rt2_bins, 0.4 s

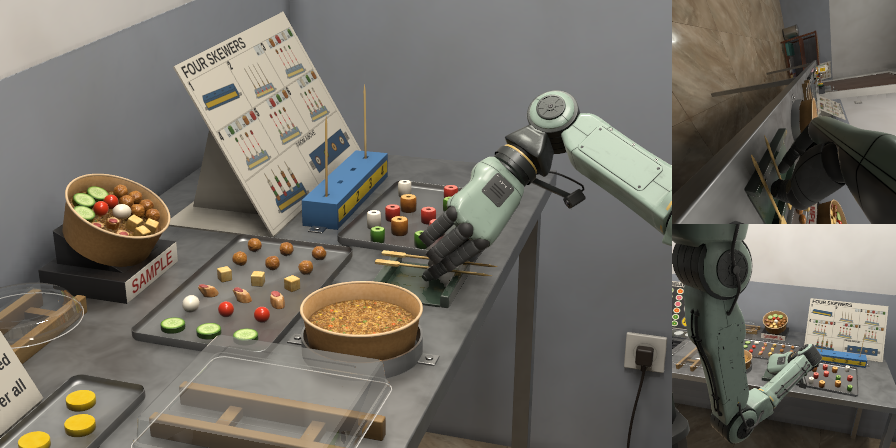R 500 180 26, 57 36 -74, -54 84 0, 4, tips 19 40 149, 21 73 150, 8 53 90, -14 49 80. Base. Camera -542 1154 672, 73 -56 -38, -62 -79 -2

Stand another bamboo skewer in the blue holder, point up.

0 128 128 128 128 128 128 255 128 134 128 128 123 128 128 128 128 128 128 128 128 128 128
